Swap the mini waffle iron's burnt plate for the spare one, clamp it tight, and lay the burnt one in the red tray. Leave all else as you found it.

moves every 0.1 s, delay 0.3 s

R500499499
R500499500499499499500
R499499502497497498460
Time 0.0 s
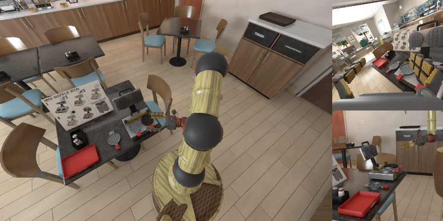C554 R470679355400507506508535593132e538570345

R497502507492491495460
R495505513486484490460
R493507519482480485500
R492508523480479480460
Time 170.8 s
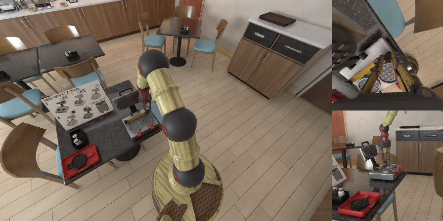C554 R459719410500600500598500482025e488569348

R501500499500556500500
R501500498500556501500
R501500498500555501500
R501500498499555501500
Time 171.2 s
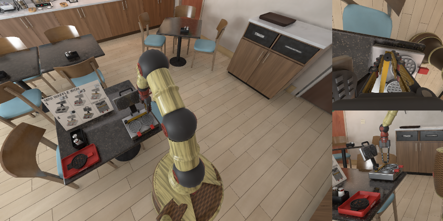C554 R460719410500600500555500417025e488569348

R501500498499556501500
R501500497499556500500
R501500497499555500500
R501500497499555500500
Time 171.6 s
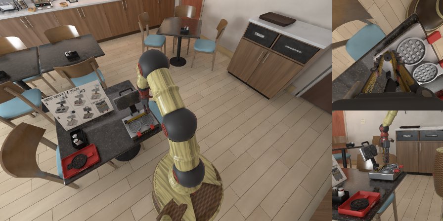C554 R459719410500600500475500403025e488569348

R501500497499556501500
R501500497499556501500
R501500497499556501500
R500500497499555501500
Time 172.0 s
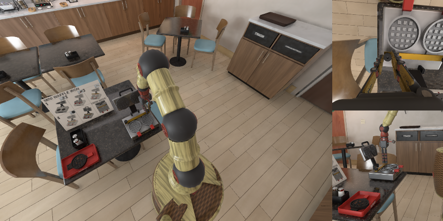C554 R460719410500600501412500453025e488569347

R500500497499555501500
R500500497499556501500
R500500497499556501500
R499500497500555501500
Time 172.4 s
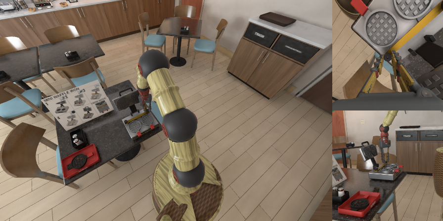C554 R460720410500600501403500524025e488569347

R499500497500555501500
R499500497500556501500
R499500497500556501500
R499500498500556501500
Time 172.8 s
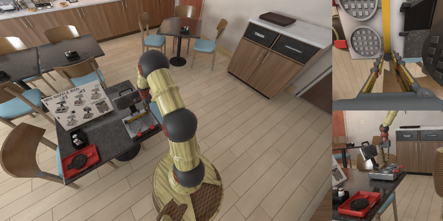C554 R460720410501600500462500592024e488570347

R499500498500555501510
R499500498500550501500
R499500498500542501500
R499500498500526501500
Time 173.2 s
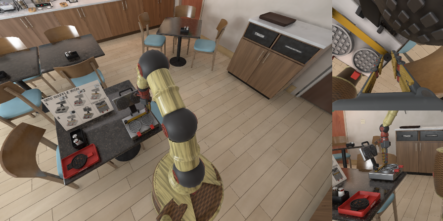C554 R460720410501600500543499590024e488570348

hold
hold
hold
Re496500508
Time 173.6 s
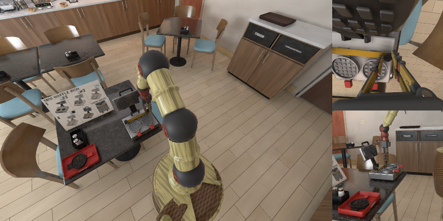C554 R460720409500600500575500566032e488570347

hold
hold
hold
hold
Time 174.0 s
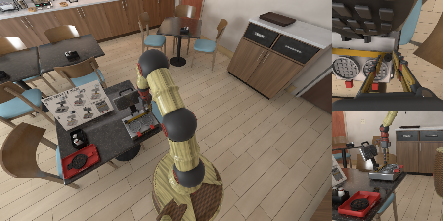C554 R460720409500600500575500566035e488569348

R501498499500483500500
R501498499500466500500
R500498499500456500500
R500498499501451500500
R500498499501449500500
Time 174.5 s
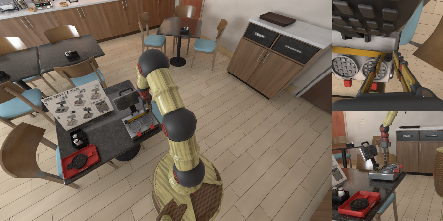C554 R460720409500600500562500578035e488569348

R500498498501449500500
R500498499500449500500
R500498499500449499500
R500498500501449499500
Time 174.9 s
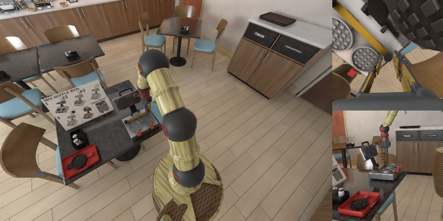C554 R460720409500600500503500600035e488569348

R501498499501448500500
R501498498500448500500
R500498498500449500500
R500499499500449500500
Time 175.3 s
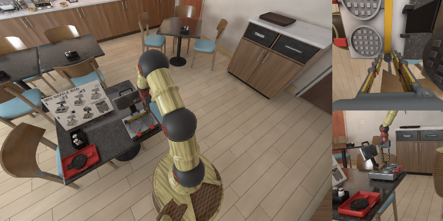C554 R460720409500600500432500573035e488570348

R500499499501449500500
R500498499501449500500
R500498499501449500500
R501498499501449499500
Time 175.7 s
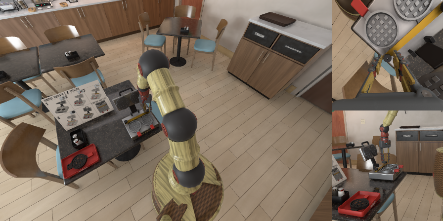C554 R460720409500600500400500493035e488570348

R501498499500449499500
R500498499500448500500
R500499499501448500500
R500498499501449500500
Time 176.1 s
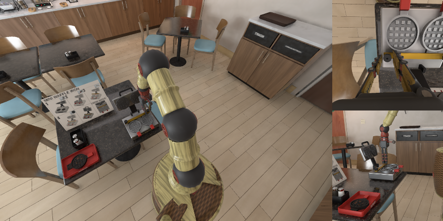C554 R460720409500600500434500425035e488570348

R500498498500449500500
R500498499501449500500
R500498499501449500500
R500498499501449499500
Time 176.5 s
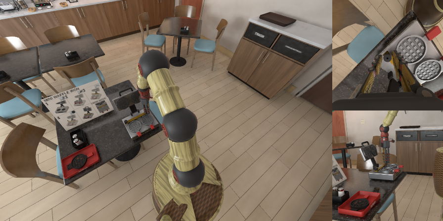C554 R460720409500600500506500400035e488570348

R500498499501449499500
R500498499500449500500
R500498499500449500482
R501499499500453500500
